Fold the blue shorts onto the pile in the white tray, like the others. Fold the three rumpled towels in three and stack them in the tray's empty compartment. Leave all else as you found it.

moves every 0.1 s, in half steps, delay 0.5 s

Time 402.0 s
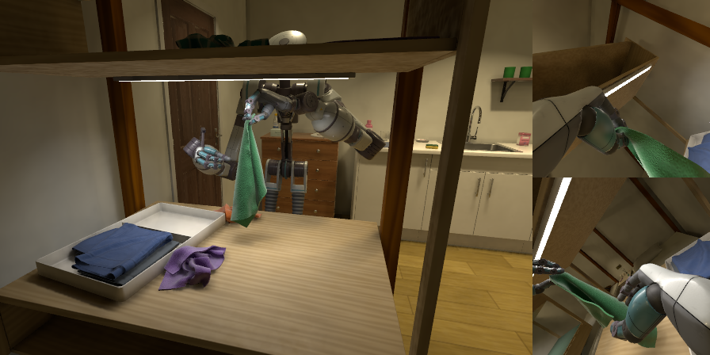C516 R455569554591518462461500408045t521525653i530591654m506591654e441614698 L483522525441558443563577513000t521456654i531438655m506439653e622561606

R552512477e493494490
R552514477e502498490
R546512479
R530508489
hold
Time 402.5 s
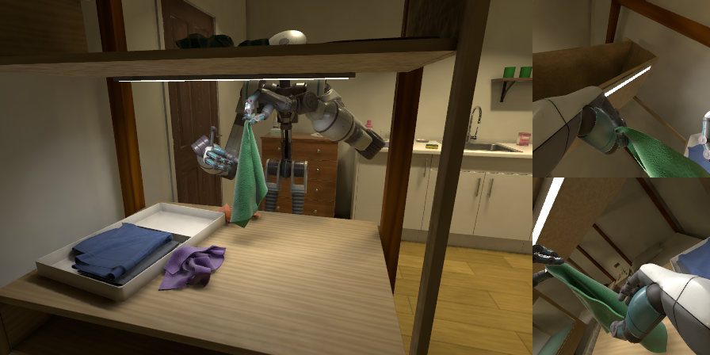C516 R468570544589524461460500408045t521525653i530591654m506591654e440611690 L483522525441558443563577513000t521456654i531438655m506439653e622560606

hold
hold
hold
R501500499
R501500499
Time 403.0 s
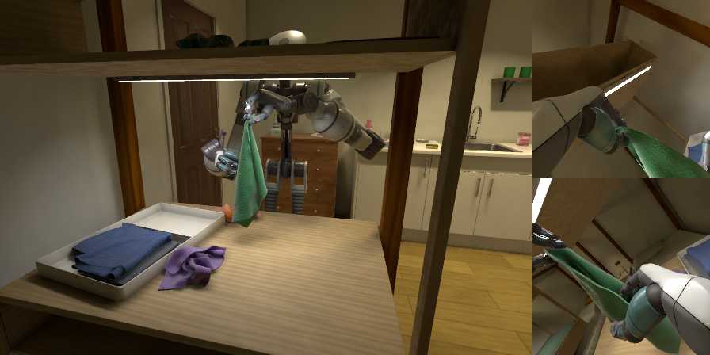C516 R478573539589524462460500408045t521525653i530591654m506591654e442611688 L483522525441558443563577513000t521456654i531438655m506439653e622560606

hold
hold
hold
hold
hold
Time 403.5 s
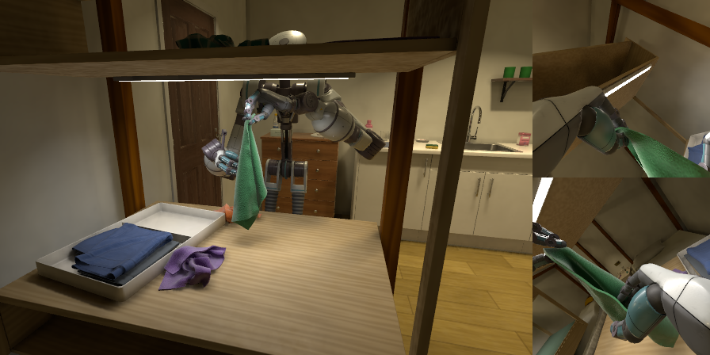C516 R478573539589524462460500408045t521525653i530591654m506591654e442611688 L483522525441558443563577513000t521456654i531438655m506439653e622560606

hold
hold
hold
hold
hold
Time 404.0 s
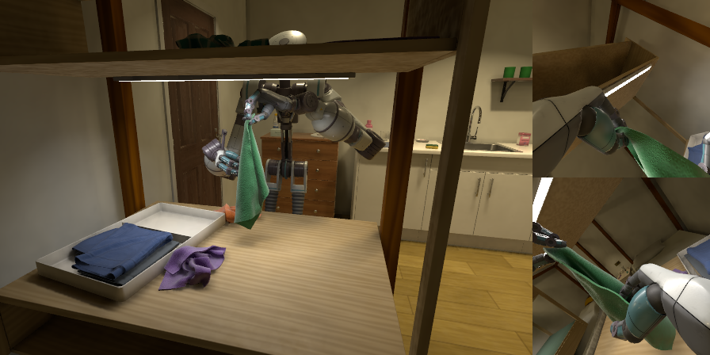C516 R478573539589524461460500408045t521525653i530591654m506591654e442611688 L483522525441558443563577513000t521456654i531438655m506439653e622560606

hold
hold
hold
hold
hold
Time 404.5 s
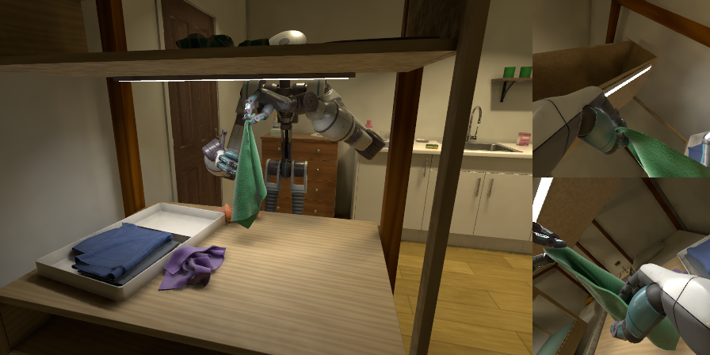C516 R478573539589524461460500408045t521525653i530591654m506591654e442611688 L483522525441558443563577513000t521456654i531438655m506439653e622560606

hold
hold
hold
hold
hold
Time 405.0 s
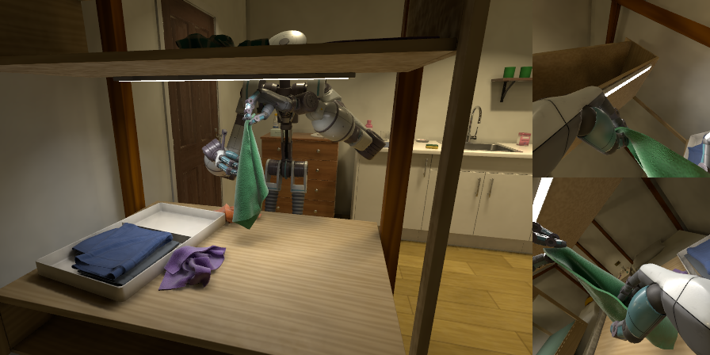C516 R478573539589524462460500408045t521525653i530591654m506591654e442611688 L483522525441558443563577513000t521456654i531438655m506439653e622560606

hold
hold
hold
hold
hold
